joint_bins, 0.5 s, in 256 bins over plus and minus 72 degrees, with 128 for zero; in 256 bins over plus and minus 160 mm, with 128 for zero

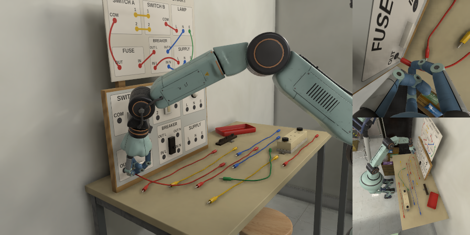R joints -33 29 74 152 -51 52, 584 284 75, 37 -7 -92, -92 9 -38, 13, tips 0 28 99, 8 4 142, -5 5 142. Torso joints 92. Base. Camera -84 804 425, 65 -73 -21, -75 -66 -6

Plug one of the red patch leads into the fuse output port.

127 125 134 126 130 131 21 128 128 128 128 128 128 128 128 128 128 128 128 128
